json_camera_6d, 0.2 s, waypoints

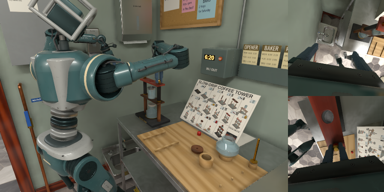R 93 -94 1067, 3 94 33, 87 -19 45, 18. L -232 -216 1283, 32 86 39, 50 20 -84, 110. Base. Camera 566, -2 -94 -33
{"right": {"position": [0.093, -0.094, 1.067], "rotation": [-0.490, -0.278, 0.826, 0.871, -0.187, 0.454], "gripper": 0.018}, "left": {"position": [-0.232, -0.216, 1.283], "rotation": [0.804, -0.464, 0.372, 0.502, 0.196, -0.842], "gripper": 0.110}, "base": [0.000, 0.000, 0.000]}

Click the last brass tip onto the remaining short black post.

{"right": {"position": [0.093, -0.086, 1.070], "rotation": [-0.491, -0.277, 0.826, 0.871, -0.184, 0.456], "gripper": 0.009}, "left": {"position": [-0.232, -0.216, 1.283], "rotation": [0.804, -0.463, 0.372, 0.502, 0.195, -0.843], "gripper": 0.110}, "base": [0.000, 0.000, 0.000]}
